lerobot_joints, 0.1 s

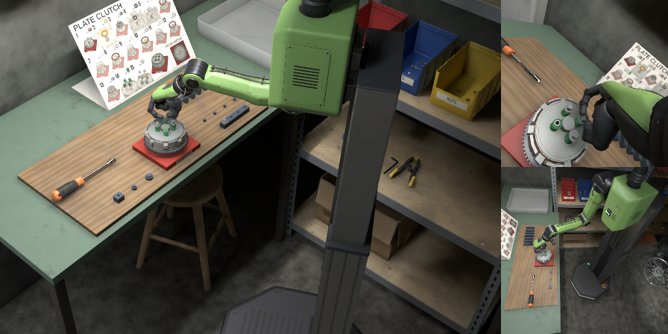R joints 0 12 99 -64 20, 489 -248 962, 0 0 -100, 96 -27 0, 0, tips 10 37 106, 26 54 108, 7 44 70, -10 41 62. Torso joints 931. Base. Camera -66 1304 2317, 13 -71 -69, -98 -21 4
{"j1.pos": 0.0, "j2.pos": 11.6, "j3.pos": 99.3, "j4.pos": -63.9, "j5.pos": 19.6, "grip.pos": 0, "thumb_x.pos": 10.1, "thumb_y.pos": 36.6, "thumb_z.pos": 106.1, "index_x.pos": 26.0, "index_y.pos": 54.0, "index_z.pos": 108.0, "middle_x.pos": 6.7, "middle_y.pos": 44.5, "middle_z.pos": 70.1, "ring_x.pos": -10.2, "ring_y.pos": 41.2, "ring_z.pos": 62.1, "t1.pos": 930.6, "forward.pos": 0.0, "left.pos": 0.0, "turn_left.pos": 0.0}

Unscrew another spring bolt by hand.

{"j1.pos": 0.0, "j2.pos": 11.6, "j3.pos": 99.3, "j4.pos": -63.9, "j5.pos": 19.6, "grip.pos": 1, "thumb_x.pos": 10.5, "thumb_y.pos": 34.5, "thumb_z.pos": 106.1, "index_x.pos": 26.0, "index_y.pos": 57.2, "index_z.pos": 107.9, "middle_x.pos": 6.6, "middle_y.pos": 44.6, "middle_z.pos": 69.4, "ring_x.pos": -10.2, "ring_y.pos": 41.2, "ring_z.pos": 61.3, "t1.pos": 930.6, "forward.pos": 0.0, "left.pos": 0.0, "turn_left.pos": 0.0}
